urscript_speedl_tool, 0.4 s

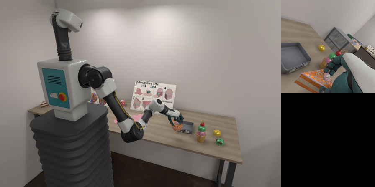R 248 652 1089, 26 96 3, 96 -27 8, 33, tips 15 23 124, 24 70 125, 6 71 125, -10 43 56, -22 42 51. Base. Camera 789, 0 36 93, 100 1 0

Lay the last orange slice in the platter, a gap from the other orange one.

speedl(in_tool([0.051, -0.103, -0.032, -0.06, 0.31, -1.14]), a=5)
rq_move(206)
set_thumb([0.000, 0.000, 0.000])
set_index([0.000, 0.000, 0.000])
set_middle([0.000, 0.000, 0.000])
set_ring([0.000, 0.000, 0.000])
set_little([0.000, 0.000, 0.000])
set_base([0.000, 0.000, 0.000])
